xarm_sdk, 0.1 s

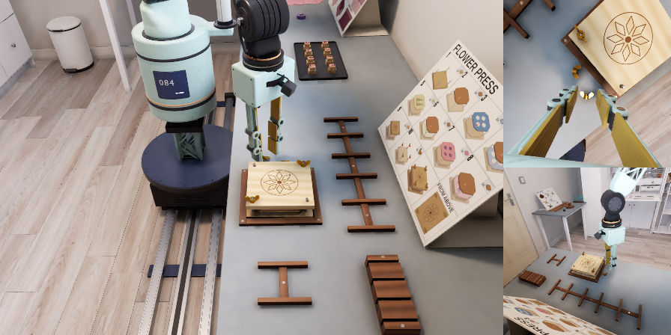R 677 356 47, 0 0 -100, 64 -76 0, 43. Base. Camera 1473 363 674, -75 -4 -65, -2 100 -4
arm.set_servo_cartesian([676.7, 356.4, 47.0, 179.9, 0.0, 40.1])
arm.set_gripper_position(205)
base.move(0.0, 0.0, 0.0)

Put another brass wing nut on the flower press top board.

arm.set_servo_cartesian([676.1, 356.6, 34.0, 179.9, 0.0, 39.8])
base.move(0.0, -0.1, 0.0)
